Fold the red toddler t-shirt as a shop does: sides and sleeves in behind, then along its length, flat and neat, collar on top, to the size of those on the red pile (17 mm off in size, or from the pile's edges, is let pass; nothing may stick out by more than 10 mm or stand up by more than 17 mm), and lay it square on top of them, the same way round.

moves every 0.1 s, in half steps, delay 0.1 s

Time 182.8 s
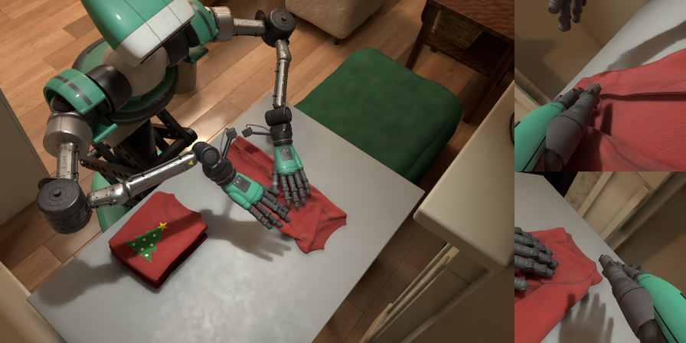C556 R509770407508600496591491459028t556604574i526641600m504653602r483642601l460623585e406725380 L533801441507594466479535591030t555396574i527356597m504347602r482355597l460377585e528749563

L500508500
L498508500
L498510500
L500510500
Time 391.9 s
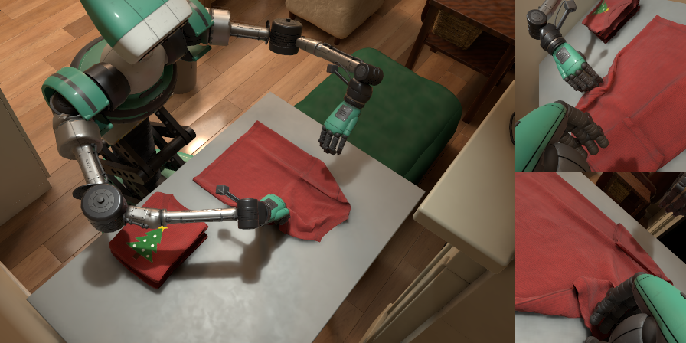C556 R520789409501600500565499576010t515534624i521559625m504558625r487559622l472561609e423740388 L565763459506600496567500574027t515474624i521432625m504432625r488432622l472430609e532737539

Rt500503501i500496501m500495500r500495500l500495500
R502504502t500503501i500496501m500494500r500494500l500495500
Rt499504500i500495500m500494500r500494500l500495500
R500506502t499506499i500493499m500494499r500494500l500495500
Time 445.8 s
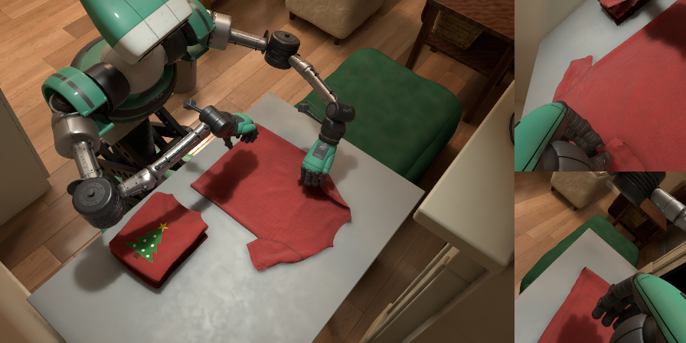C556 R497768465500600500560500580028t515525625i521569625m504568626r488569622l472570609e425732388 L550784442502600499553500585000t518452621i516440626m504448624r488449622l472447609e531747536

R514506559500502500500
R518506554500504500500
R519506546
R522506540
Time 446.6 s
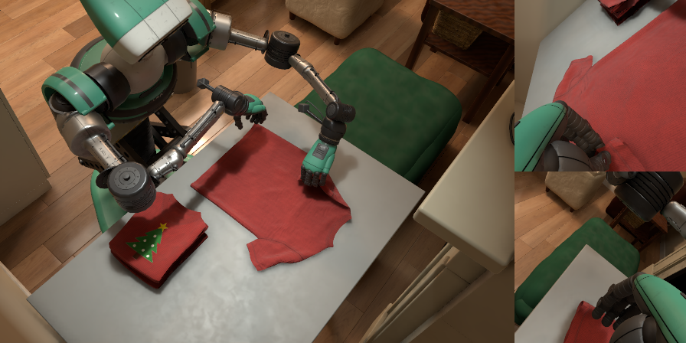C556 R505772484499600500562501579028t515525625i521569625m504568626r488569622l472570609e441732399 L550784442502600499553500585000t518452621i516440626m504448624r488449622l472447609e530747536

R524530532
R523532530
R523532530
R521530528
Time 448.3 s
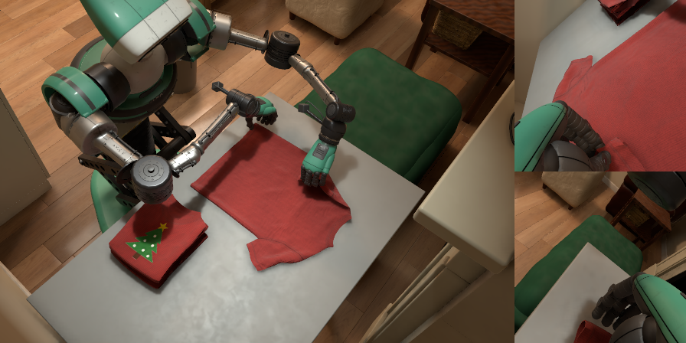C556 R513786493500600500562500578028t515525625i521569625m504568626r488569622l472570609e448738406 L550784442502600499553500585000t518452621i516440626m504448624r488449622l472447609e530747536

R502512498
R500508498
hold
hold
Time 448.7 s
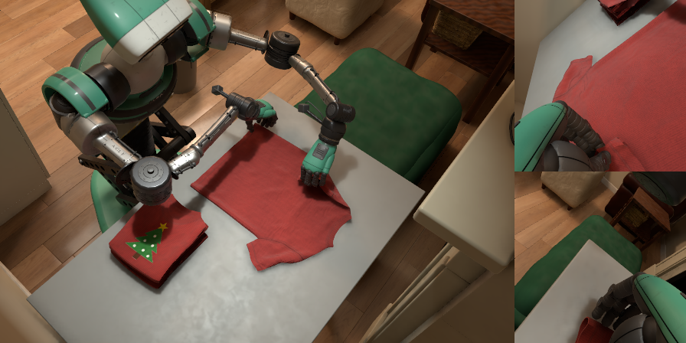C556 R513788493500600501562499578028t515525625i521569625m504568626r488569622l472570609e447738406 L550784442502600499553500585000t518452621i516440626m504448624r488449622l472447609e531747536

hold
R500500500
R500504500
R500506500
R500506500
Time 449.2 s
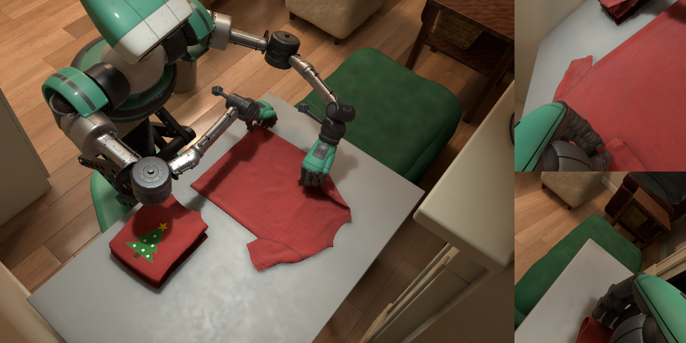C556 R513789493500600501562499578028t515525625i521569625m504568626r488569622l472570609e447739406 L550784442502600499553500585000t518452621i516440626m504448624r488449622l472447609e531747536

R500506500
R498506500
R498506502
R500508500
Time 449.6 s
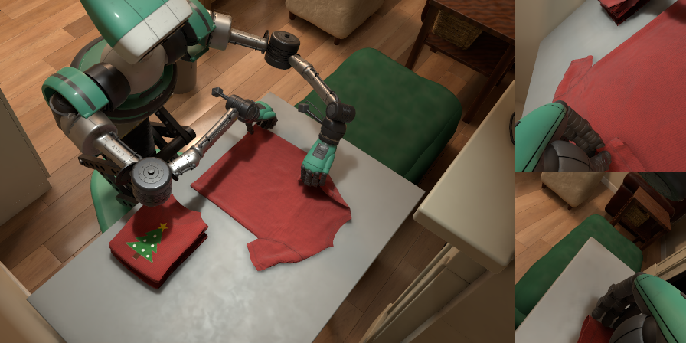C556 R513790493501600501562499578028t514525625i521569625m504568626r488569622l472570609e447739406 L550784442502600499553500585000t518452621i516440626m504448624r488449622l472447609e531747536

R500508500
hold
R500506500t501500500
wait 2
R500506500500500500500
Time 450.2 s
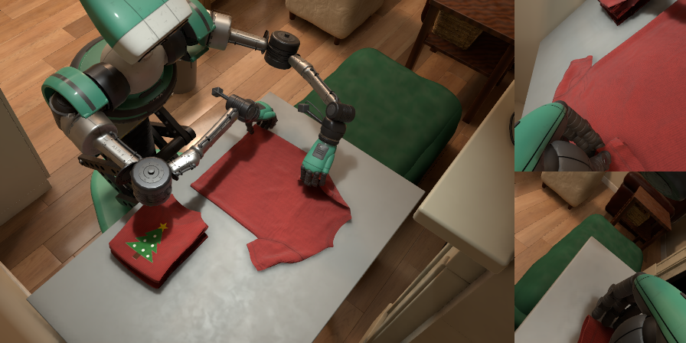C556 R513790493500600500562500578028t515525624i521569625m504568626r488569622l472570609e448739406 L550784442502600499553500585000t518452621i516440626m504448624r488449622l472447609e530747536

Rt501500500
hold
Rt502500500
R498506498t501505500i500495500m500494500r500495500l500495500
R496506496
R493506495i500495500m500494500r500495500l501494500
R493506495t500505500i500495500m500494500r500495500l501494500
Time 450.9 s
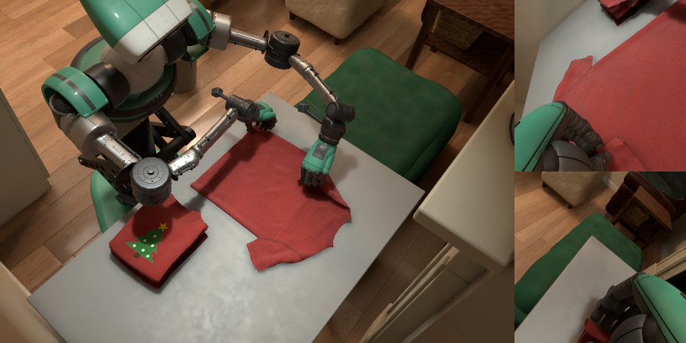C556 R512790492500600500562500578018t514530624i521563625m504562626r488563622l472565609e447739405 L550784442502600499553500585000t518452621i516440626m504448624r488449622l472447609e531747536

R495506494i500495500m500494500r500495500l500494500
R495506494t501503500i500495500m500494499r500495500l500494500
R495506494t501504500i500495500m500494499r500495500l500494500
Ri500495500m500495500r500495500l500494500
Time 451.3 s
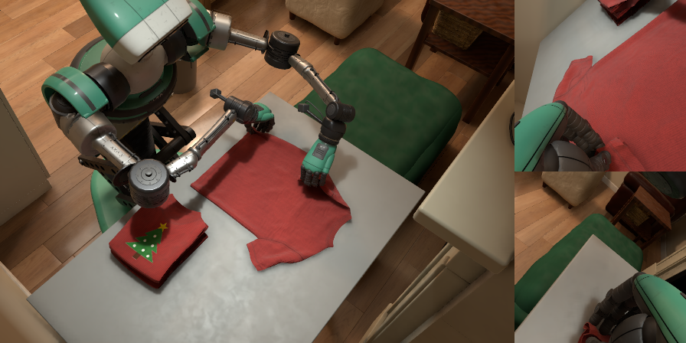C556 R511790491500600500562500578007t514534624i521558626m504555625r488558622l472558610e446739404 L550784442502600499553500585000t518452621i516440626m504448624r488449622l472447609e530747536

R498506498t501503501i500494500m500495500r500495500l500494500
R498506498t500503501i500494500m500495500r500494500l500494500
Rt500505500i500493499m500494499r500494500l500495500
Rt501506500i500492498r500494500
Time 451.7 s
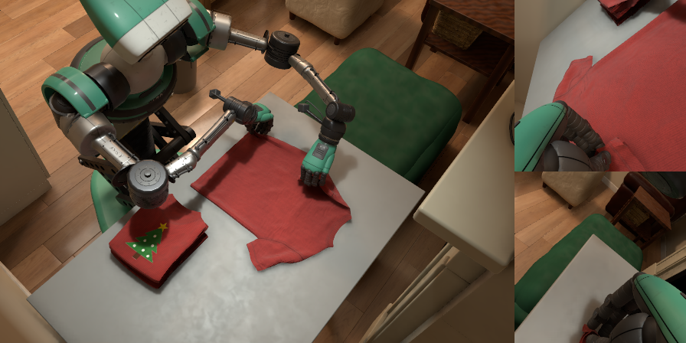C556 R511790491500600500562499578000t514536625i521553626m503550626r487550622l472550610e446739404 L550784442502600499553500585000t518452621i516440626m504448624r488449622l472447609e530747536

R500506500t501504499i500496499m501498499
Rt502518494i499489496m501494497
Rt504531486i498482492m502490495
Rt506539479i497477489m501487493
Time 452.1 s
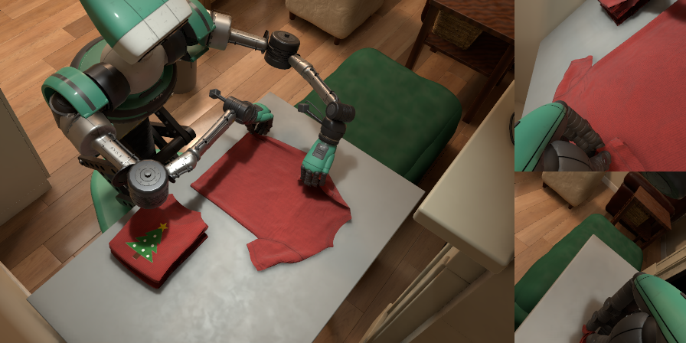C556 R511790491500600500562500578000t514537625i521551626m504550626r487547622l472549610e446739404 L550784442502600499553500585000t518452621i516440626m504448624r488449622l472447609e531747536

Rt506539480m501487493
hold
hold
hold
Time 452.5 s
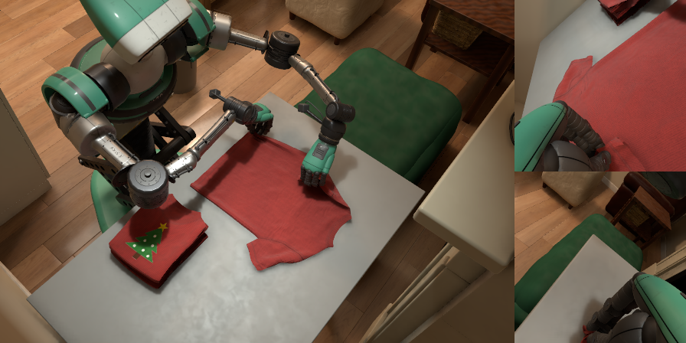C556 R511790491500600500562499578000t514538625i521550626m505551626r487547622l472549610e446739404 L550784442502600499553500585000t518452621i516440626m504448624r488449622l472447609e531747536

R500506498
R500504498 L502498500
R500500498 L506490497
R500498498 L507482493498498500500
R498494496 L509478491498498498500
R498490496 L509478491498498498500
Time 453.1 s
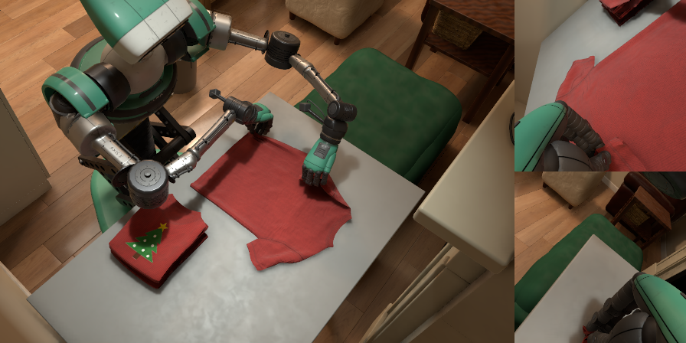C556 R511789490500600500562500578000t514539625i521550626m505551626r487547622l472549610e446739404 L551781441502600498552500585000t518452621i516440626m504448624r488449622l472447609e531746535

R496488496 L511476491498498498500
R496488496 L511476491498498498500
R496488496 L511476491498496498500
R496488496 L509478489498496498500
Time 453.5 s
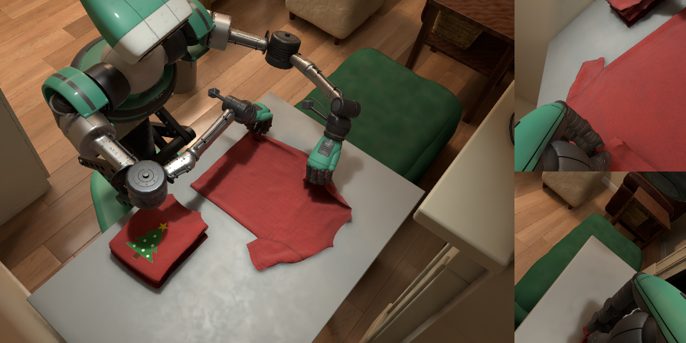C556 R510787490500600500562499578000t514539625i521550626m505551626r487547622l472549610e445738403 L554777439503600497551501586000t518452621i516440626m504448624r488449622l472447609e531744532

R495490494 L511476489
R495490492 L513474487498498496500
R493488493 L513472487500494496500
R491486491502500498500 L512472485502492498500
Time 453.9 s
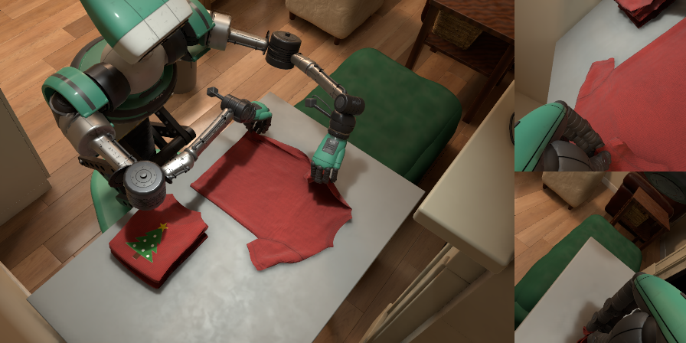C556 R510785488500600500562499578000t514539625i521550626m505551626r487547622l472549610e444737402 L556772436505600496549501587000t518452621i516440626m504448624r488449622l472447609e531741529

R491486489506500497500 L512470483502490498500
R489488487506500495500 L512470479504490498500
R488488485506500495500 L512468477504488498500
R486488485506500495500 L510470477504488500500
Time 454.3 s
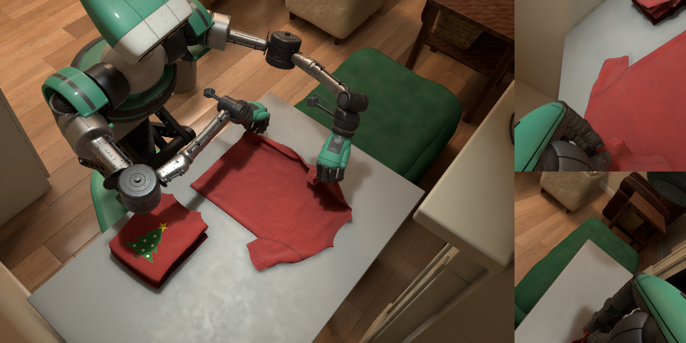C556 R508783486503600503562496578000t514539625i521550626m505551626r487547622l472549610e440738398 L559766433507600498543499590000t518451621i516440626m504448624r488449622l472447609e530736523

R486490485506500495500 L506476479504488498500
R486494485508500495500 L502482478504488498500
R486496483510500495500 L498492478506486497500
R486500483509500493500 L493500477508484499500e492484483
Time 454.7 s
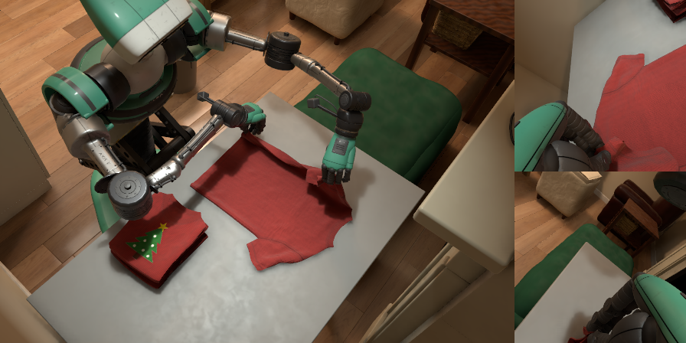C556 R505781483506599508562490578000t514539625i521550626m505551626r487547622l472549610e434740394 L560761428507600502535496594000t518451621i516440626m504448624r488449622l472447609e528733518

R486502483509500493500 L487508473508482497500
R486504483511500491500 L483512472508482497500
R486504483511500491500 L479516470510482499500
R486506483511500491500 L478520468510482499500
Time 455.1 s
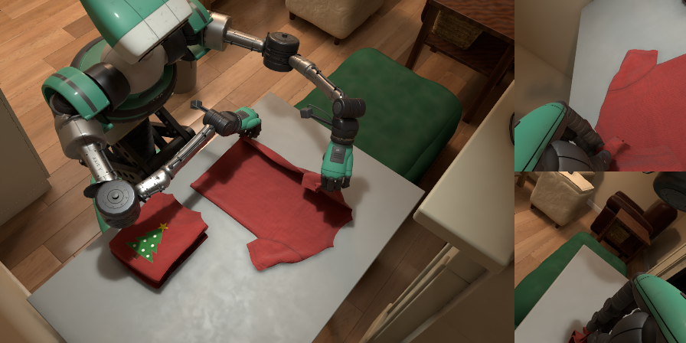C556 R503781480512598515561480577000t514539625i521550626m505551627r487547622l472549610e426743390 L558763423508599509523489597000t518451620i516440626m504448624r488449622l472447609e527731514

R488506483511500491500 L480522468508480497500
R489506487511500493500e464512486 L481522472508482497500
R491506489511500493500e469510489 L481524474508484499500
R491508491509500493500 L484526478508484501500i504523491
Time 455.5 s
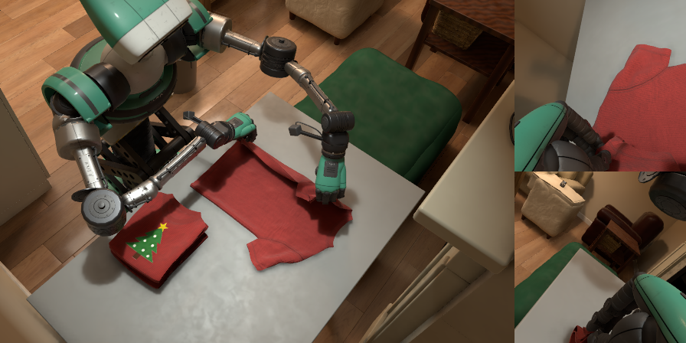C556 R500782477518596523560471575000t514539625i521550626m505551627r487547622l472549610e419746387 L554768417508598516510483598000t518451620i516440626m504448623r488449622l472447609e524731508

R493510491509500493500 L486530477508484501500
R493510491507500493500 L486530479506486499500l501501500
R493510491508500495500 L486532481506486499500t499477487
R493510493508500495500 L488530483506486499500
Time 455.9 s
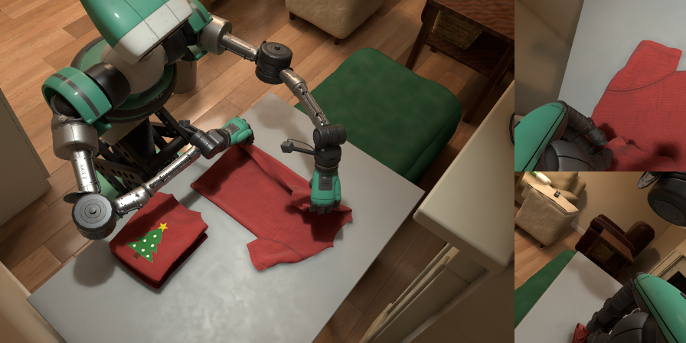C556 R499784475523593529558463573000t514539625i521550626m505551627r487547622l472549610e414749386 L551774413505597522499478598000t522450620i522439626m504453621r488449622l472447609e521732503

R495508494508500495500 L488526485506488501500
R496508496506500495500 L491524489506490499500r500501500
R498508498506500495500 L491520491504492500500i497525490
R498508498 L493518493502494500500
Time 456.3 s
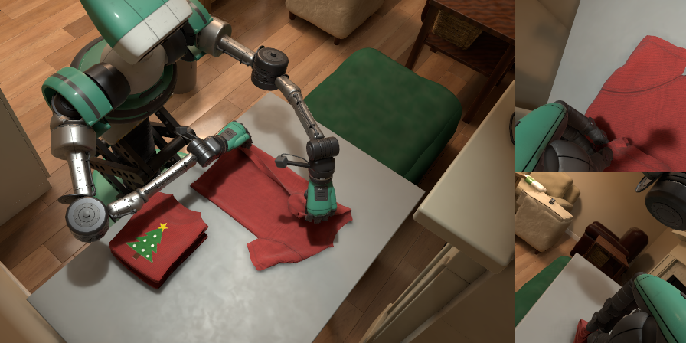C556 R498786474526591533556458571000t514539625i521550626m505551627r487547622l472549610e410752385 L548780410503596527490473596000t522449620i524439627m504453621r488450622l473448609e518734499

R498506496504500498500 L495518492502494502500l500501500
R498506498 L495518494504494502500t498478487m500502500
R498506498502500498500 L495516494
R498506500502500498500 L498512496502496500500
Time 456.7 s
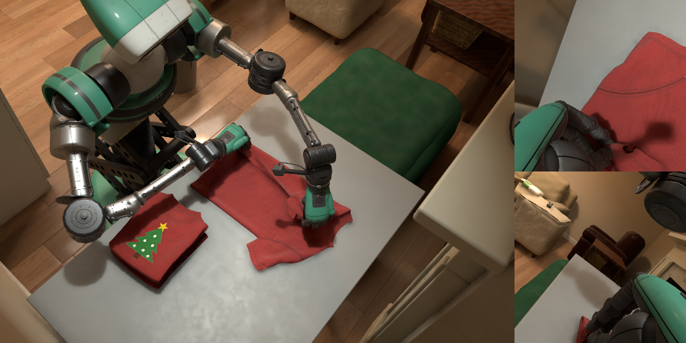C556 R498788474527590535556456570000t514539625i521550626m505551627r487547622l472549610e408753385 L547783409501596529487471595000t522448620i527439627m504453621r488450622l473448609e516735496

Lr500501500
hold
hold
R500498500498500502500 L498502498496500498500
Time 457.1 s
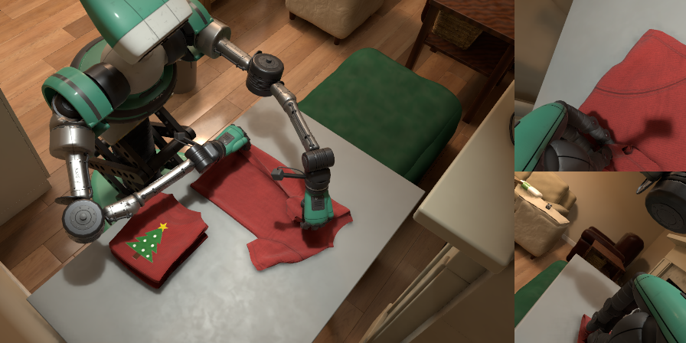C556 R498788474528589536556455570000t514539625i521550626m505551627r487547622l472549610e408753385 L547784408500596529486471595000t521448620i527439627m504454622r488451622l473449609e516735496

R500498498494500503500 L498504496494500499500
R500496500492500505500 L498506496492500499500
R498496500492500505500 L498506498490500499500
R498496500494500505500 L496506498490500497500
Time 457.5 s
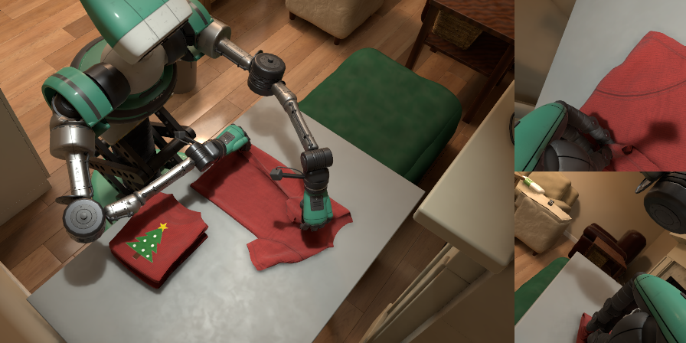C556 R498788473525591532557459572000t514539625i521550626m505551627r487547622l472549610e410751385 L547786407501597524486476596000t521448620i527439627m504454622r488451622l473449609e518737499

R500498500494500505500 L496504498492500499500e514502521
R500498500 Le505498510
L500500500498500500500
hold
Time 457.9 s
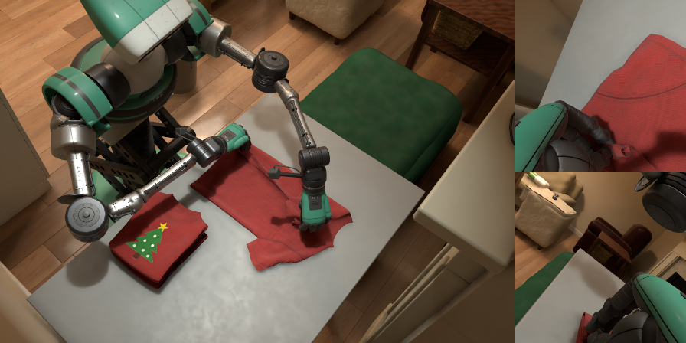C556 R498787473523593529558462573000t514539625i521550626m505551627r487547622l472549610e411750385 L546786407502598521486480597000t521448620i527439627m504454622r488451622l473449609e520737501

hold
hold
R498498500494498505500 L500498498494500499500
R498498498489498509500t505527487i498487494m500493495r500505500l499505500 L500498496490502497500t497489494i493518493m500497501r500495500l499496501
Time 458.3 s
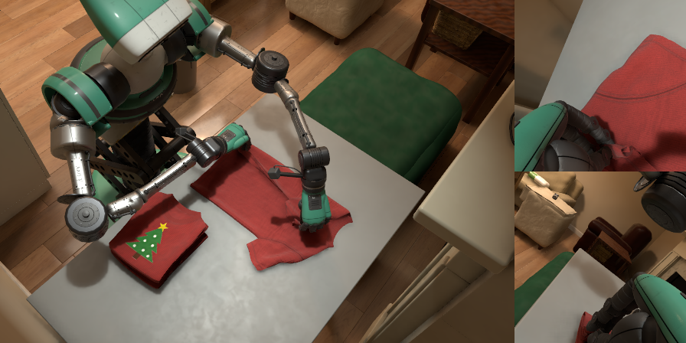C556 R498787473523593529558463573000t514539625i521550626m505551627r487547622l472549610e411750385 L546787407502598520486480597000t521448620i527439627m504454622r488451622l473449609e520738502

R498498498485500512500t502505496i500504499m499506498r500510500l499511501 L500498496488502497500t495509502i494505497m500487503r500489501l499491501
R496498498485500512500t502489500i500514501m500515499r499522502l499522501 L502498496488502497500t494523504i496496498m500484502r500485501l500484500
R496498498485500510500t502485501i502516500m500516500r500515500l501515500 L500498496488502497500t495527505i497495498m500484503r500491500
R498498496485500510500t502484501i501514499m500512500r500510499 L498500498488504497500t496524503m500486502r500492499l500491499
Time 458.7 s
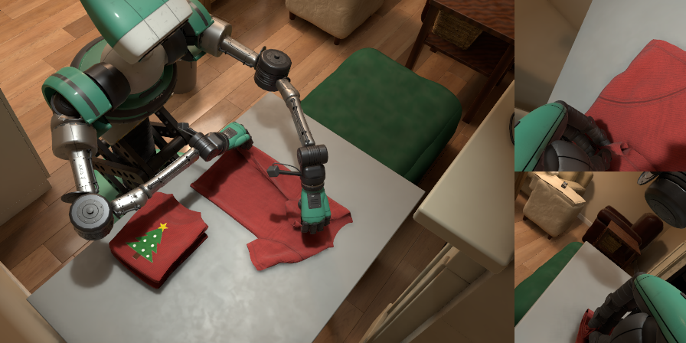C556 R497787472516597520560475576009t515536623i521559626m504561625r487563623l471565611e416746386 L546786406504599512487489599006t517461623i522438625m504441624r488439622l472437610e523740506

R498498496485500512500t500493500i500506499m500504500l501502499 L498498498486504498500t499509501m500493501r500495499l500496500
R498496496485500512500t500499500i500501500 L502498498486502498500t500501500m500497500r500496500
R496498498485500512500e525474505 L500500496488502499500m500501500
R496498496485500512500i500499500 L500500496488502499500t500498500
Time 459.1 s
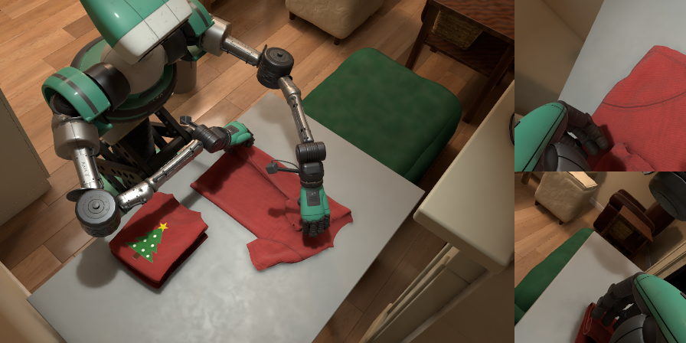C556 R496787471508599510561487578028t515525624i521568625m504568625r487568622l472569610e420742387 L546786405506600502489499599027t515475624i521433625m504432625r488433622l472430609e524742510

R495498494485500512500 L499500494486502498500
R493498493483500514500 L501500494484500498500
R493500493481500514500 L499500492484502498500
R491500491481500514500 L499498492484502498500
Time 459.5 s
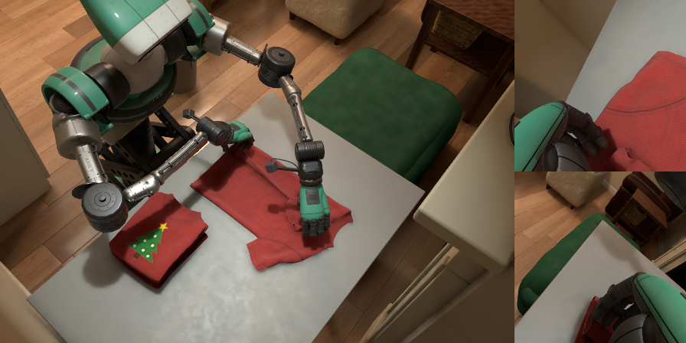C556 R494787469499600499562502578027t515526624i521568625m504568625r487568622l472570610e425738388 L546787403507599492490509599025t515474624i521433625m504433625r488433622l472430609e526745514

R491498491481498514500 L499500492482502498500
R491498491481498514500 L499500492482500498500
R493500491481500514500 L501500494484500498500
R493500491481500514500 L499500492484500500500
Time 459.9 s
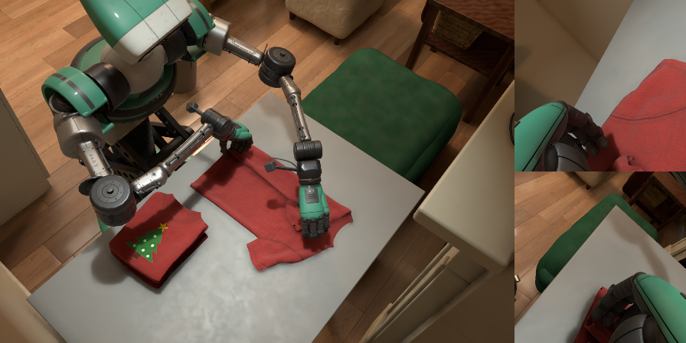C556 R492787467489598486560518578027t515526624i521567625m504568625r487568622l472570610e430734391 L546786401509597480491521597025t515474624i521433625m504433625r488433622l472430609e526748517

R491500487487500509500 L499500490488500499500e503504506
R489500487494500505500 L499498488
R486500485496500502500 L499498488
R489498487496500502500e491488495 L499496486498502500500
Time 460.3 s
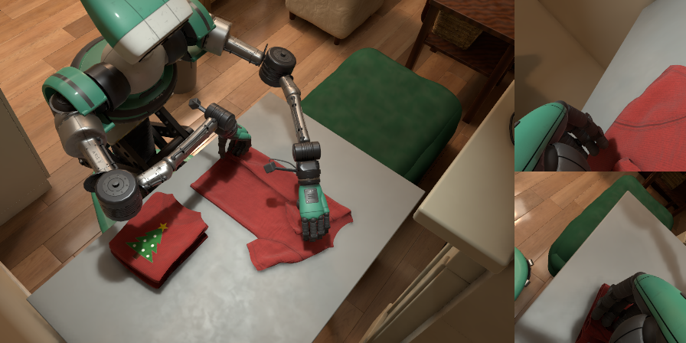C556 R490787464483596478559527576027t515526624i521567625m504568625r487568622l472570610e431732391 L546786398509596473491528596025t515474624i521433625m504433625r488433622l472430609e526748517

R489498487 L499498488
R489500487498500502500 L499498488496500500500
R488500485498500502500 L499500488
R488498485498500502500 L499496488498500498500
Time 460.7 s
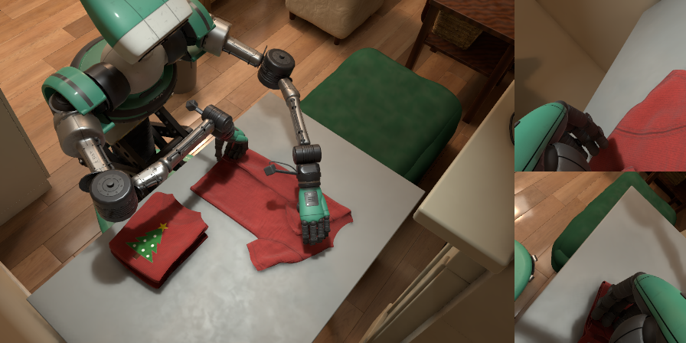C556 R488787461482596476559530575027t515526624i521568625m504568625r487568622l472570610e429731390 L546786396509595471492529595025t515474624i521433625m504433625r488433622l472430609e525748515

R490484485502502498500 L497484494502502500500
R490472483506502495500 L494472501508504499500
R490466483507502493500 L493466507510504501500
R490466483509502493500 L493468507512504501500
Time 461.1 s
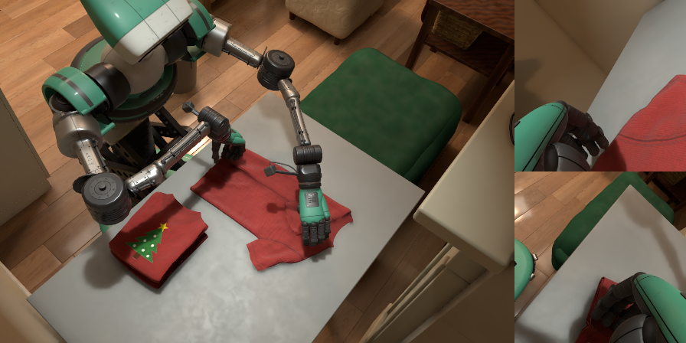C556 R486783458483596479560527575027t515526624i521568625m504568625r487568622l472570610e423730387 L545783395509596474494527596025t515474624i521433625m504433625r488433622l472430609e525746513

R492464483509502493500 L495466509512504501500
R492464483509502491500 L493466507512504501500
R492466483509502491500 L493466507510504501500
R490468483509502493500 L493470507510504501500
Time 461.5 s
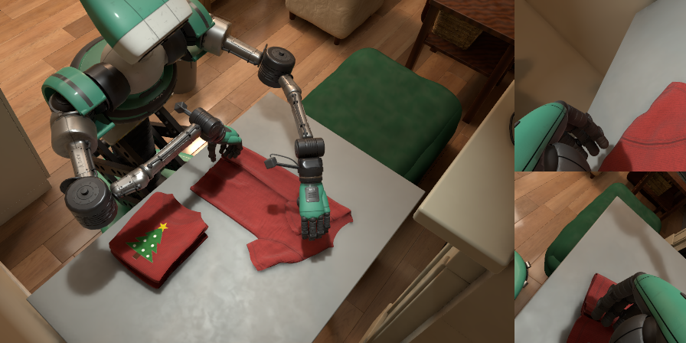C556 R485776455489598485563518576027t515526624i521568625m504568625r487568622l472570610e415730384 L544776397507598482496519598025t515474624i521433625m504433625r488433622l472430609e525741511

R493480489 L496480504
R498492496 L498492502504502500500
R500500502500500500500
hold
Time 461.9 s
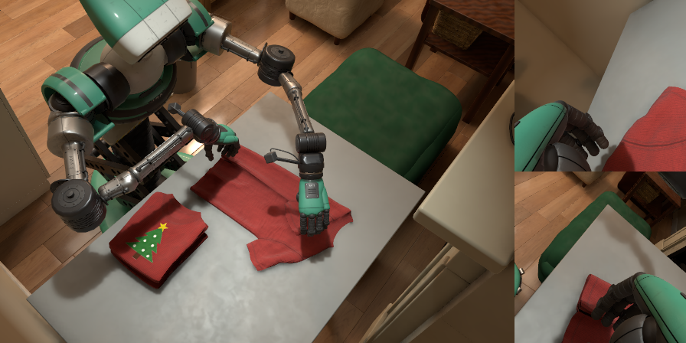C556 R484773453491599489563514576027t515526624i521568625m504568625r487568622l472570610e412730383 L543773398507599486498514599025t515474624i521433625m504433625r488433622l472430609e525739510

R500500502
R507500507502500500500
R514500517504500498500e515496504
R518504522504498498500
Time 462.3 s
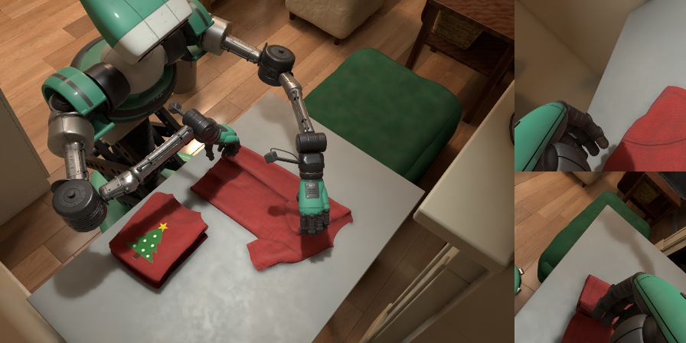C556 R484773454492599490564513576027t515526624i521568625m504568625r487568622l472570610e414730383 L543773398507599486498514599025t515474624i521433625m504433625r488433622l472430609e525739510

R518506522504498498500
R519508524504498496500
R517510524506498495500
R516514522506496495500
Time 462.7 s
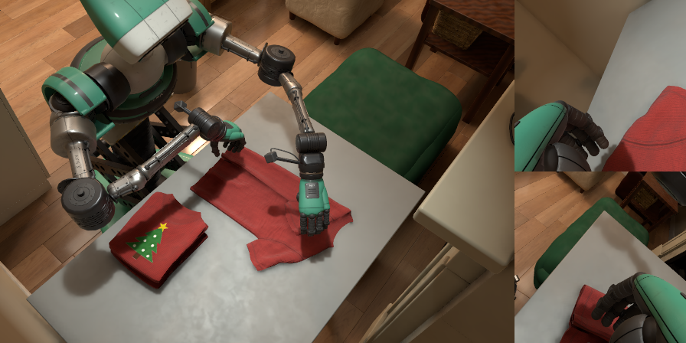C556 R489774459494600492563510577027t515526624i521568625m504568625r487568622l472570610e418731385 L543773398507599486498514599025t515474624i521433625m504433625r488433622l472430609e525739510

R516516520506496495500
R514518519506498495500
R512520515508498495500
R507522511
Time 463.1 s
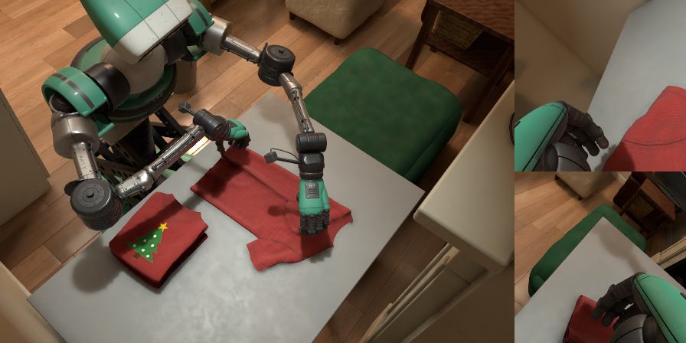C556 R492778463497600496561505579027t515526624i521568625m504568625r487568622l472570610e420734386 L543773398507599486498514599025t515474624i521433625m504433625r488433622l472430609e525739510

R507524509504498498500
R505526508504498498500
R505524506
R502524504502498498500e498508500
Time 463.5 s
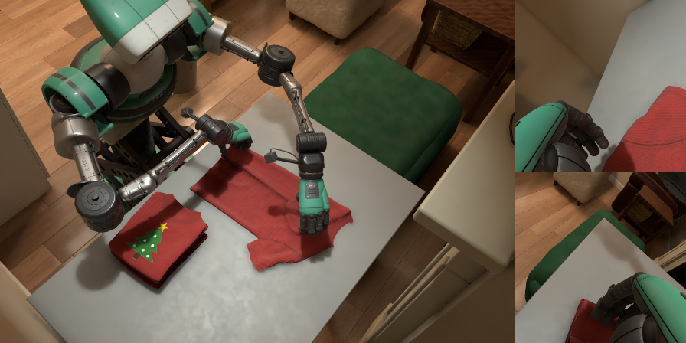C556 R493783465499600499560501580027t515526624i521568625m504568625r487568622l472570610e421738386 L543773398507599486498514599025t515474624i521433625m504433625r488433622l472430609e525739510

R500522504502498498500e498506500
R500514502
hold
R500500500
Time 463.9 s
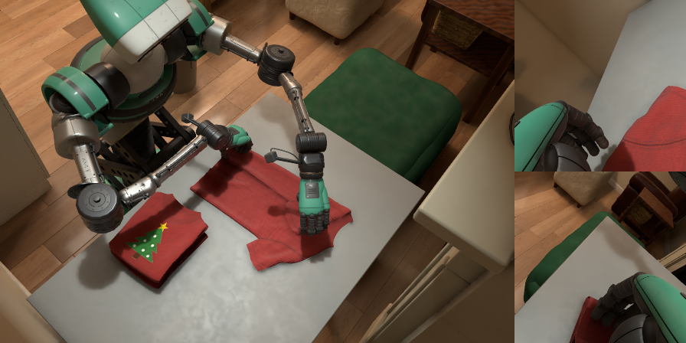C556 R494787465500600500559500580027t515526624i521568625m504568625r487568622l472570610e421739387 L543773398507599486498514599025t515474624i521433625m504433625r488433622l472430609e525739510

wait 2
R500502500
R500504500
R500504500
R498504500
